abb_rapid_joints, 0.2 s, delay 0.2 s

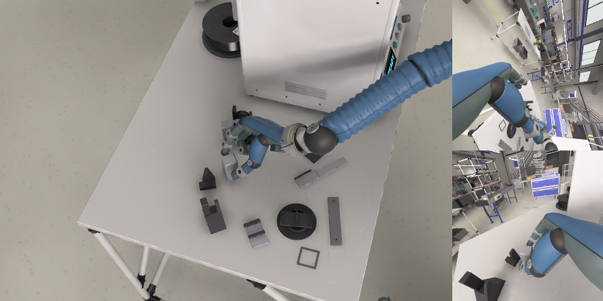R joints 88 22 67 66 38 47 -37, 1006 -169 1087, 50 41 -76, 64 -77 0, 34, tips 26 33 198, 27 116 200, 11 70 119, -18 65 106. L joints 142 61 5 142 -34 51 62, 615 261 1323, 59 -81 3, -75 -53 40, 154, tips 26 17 196, 37 -167 198, 7 -168 200, -22 -169 194. Torso joints 478. Camera 669 531 2386, 24 -48 -85, -94 -32 -9
T_ROB_R: MoveAbsJ [87.7,21.5,66.8,65.6,38.3,46.9,-37.2], vmax, fine, tool0;
T_ROB_R: g_MoveTo 33.9;
T_ROB_R: Set_thumb [26.0,33.2,197.6];
T_ROB_R: Set_index [26.6,116.4,199.9];
T_ROB_R: Set_middle [10.8,69.7,119.2];
T_ROB_R: Set_ring [-18.4,64.7,106.3];
T_ROB_L: MoveAbsJ [141.7,61.1,5.5,141.8,-33.5,51.2,61.8], vmax, fine, tool0;
T_ROB_L: g_MoveTo 153.6;
T_ROB_L: Set_thumb [26.5,17.3,196.4];
T_ROB_L: Set_index [37.1,-167.0,198.5];
T_ROB_L: Set_middle [7.0,-167.7,199.6];
T_ROB_L: Set_ring [-22.0,-168.6,193.7];
Set_torso [478.1];

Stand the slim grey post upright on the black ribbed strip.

T_ROB_R: MoveAbsJ [87.7,21.5,66.8,65.6,38.2,47.1,-37.1], vmax, fine, tool0;
T_ROB_R: g_MoveTo 26.5;
T_ROB_R: Set_thumb [26.5,37.7,197.6];
T_ROB_R: Set_index [26.6,111.4,199.9];
T_ROB_R: Set_middle [10.7,69.8,119.5];
T_ROB_R: Set_ring [-18.4,65.1,105.8];
T_ROB_L: MoveAbsJ [141.6,61.1,5.5,141.7,-33.6,51.2,61.9], vmax, fine, tool0;
T_ROB_L: Set_thumb [26.4,17.3,196.4];
